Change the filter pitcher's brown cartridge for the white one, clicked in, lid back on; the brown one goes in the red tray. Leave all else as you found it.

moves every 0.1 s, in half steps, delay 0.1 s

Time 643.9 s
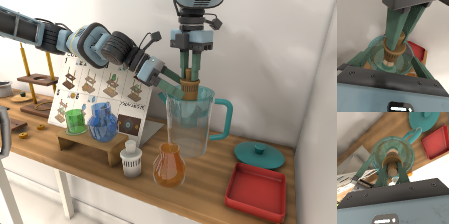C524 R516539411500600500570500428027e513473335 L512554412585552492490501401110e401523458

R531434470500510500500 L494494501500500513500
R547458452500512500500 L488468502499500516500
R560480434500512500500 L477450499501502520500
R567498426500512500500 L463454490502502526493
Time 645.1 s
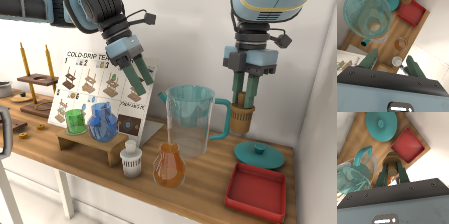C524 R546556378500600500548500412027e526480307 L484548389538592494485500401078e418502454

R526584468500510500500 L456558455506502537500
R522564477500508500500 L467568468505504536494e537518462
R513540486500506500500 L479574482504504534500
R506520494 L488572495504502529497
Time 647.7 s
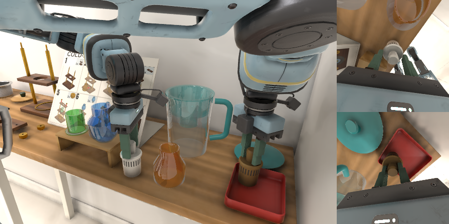C524 R551585371500600500541500409049e527496307 L476586381500600500483500401032e428519439

L500500500500500500467
hold
hold
L500498500
R499490498 L500490500e504488503
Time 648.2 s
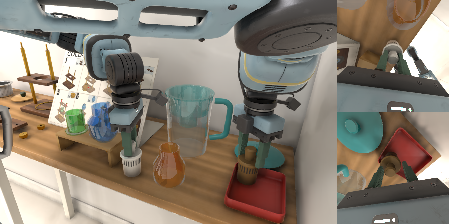C524 R551585371500600500542500409051e527496307 L476586381500600500483500401026e428519439

R500476500 L503480501
R506456508501496497500 L504458503500502500500
R511446517503492494503 L504436503
R522448533507488487500 L505418504
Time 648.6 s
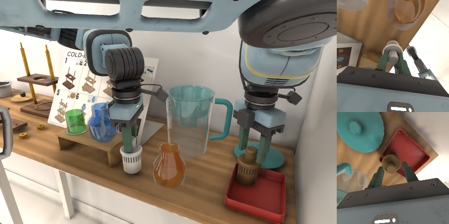C524 R552578372502600501543500410052e527491306 L476579381500600500482500402026e429513441

R534464552508484485500 L505408504500502500500
R546480573509480484500e486500555 L509404509e506444508
R554494585511480483503 L516404512500502500500e507442505
R553508583513480482500 L524406519498504501500e508446502
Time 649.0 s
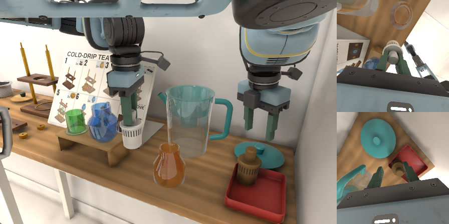C524 R562571388514599510556500417058e524491316 L479557383501600500481500402026e430502443

R546520573515478481500 L533410523
R534536556513480482500 L540414529500502500500
R524544537512482484503 L545418533502502499500
R512546518510486490500 L550432539
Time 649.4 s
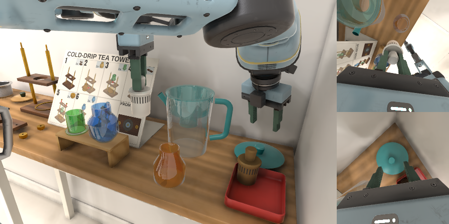C524 R570578400524595521568500426061e521500325 L487537389500600500479500402026e432492442

R506538506510492493500 L559448543500502500500
R501522502504496495500 L568468548500504500500
L574484554
L576498557502502499500
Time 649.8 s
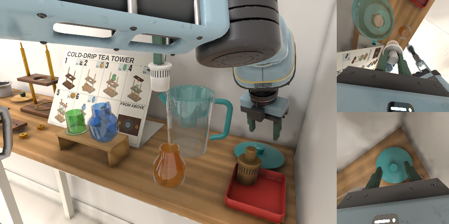C524 R571583401526593526571500429061e520504325 L499529398499600499477499403026e435487437

L574508558501502497500e526490459
R500502500 L563518546501502497500
L547524534502502499500
L526528520
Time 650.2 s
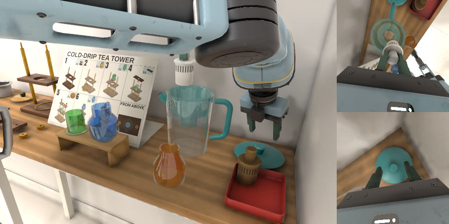C524 R571583401526593526571500429061e520504325 L515532410499600499476499403026e441486427

L512524510
L504514503
hold
hold
